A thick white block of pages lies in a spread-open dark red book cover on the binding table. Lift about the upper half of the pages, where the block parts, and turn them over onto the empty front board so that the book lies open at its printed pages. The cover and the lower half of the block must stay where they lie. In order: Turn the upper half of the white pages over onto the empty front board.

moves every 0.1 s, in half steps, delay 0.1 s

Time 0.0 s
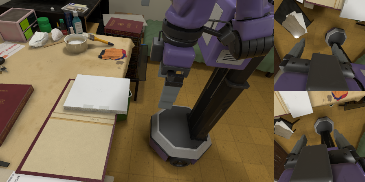C545 R513548422500600500508500600094e541522496 L522566317500600500508500600094e568490385

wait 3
R500496500 L500496500
R500486500e500486500 L500486500e500486500
R500468500e500468500 L500468500e500468500
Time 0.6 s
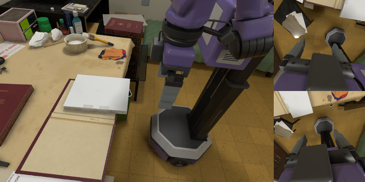C545 R513548422500600500508500600094e541522496 L522566318500600500508500600094e568490385

R500448500e500450500 L500448500e502452500
R502434500e504438498 L502434500e504444500
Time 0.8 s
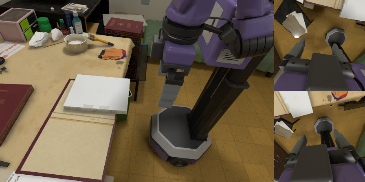C545 R512546422500600500507500600094e541520496 L522564317500600500508500600094e568489385

R502434500e504438498 L502434500e504444500
R502440500e502442498 L502438500e502444500
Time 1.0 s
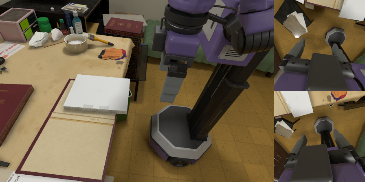C545 R512541422500600500508500600094e541516496 L522559317500600500508500600094e568484385

R500446500e500446500 L500444500e500446500
R500448500e500448500 L498448500e500446500
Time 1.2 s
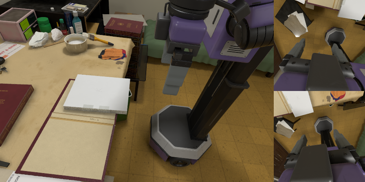C545 R513536422500600500508500600094e542510496 L522553317500600500508500600094e569480385

R500452500e498450502 L498454500e498448500
R500464500e496460504 L500466500e494452499
